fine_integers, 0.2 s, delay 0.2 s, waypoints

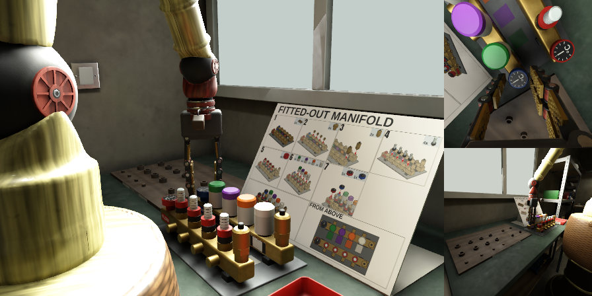R 349 338 937, 0 0 -100, -94 33 0, 47. Base. Camera 104 -442 1215, 34 91 -22, 93 -36 -3
34949,33830,93651,18117,-25663,66,4664,0,0,0

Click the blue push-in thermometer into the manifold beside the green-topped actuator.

34890,33882,93908,18127,-25666,127,4658,3,70,2
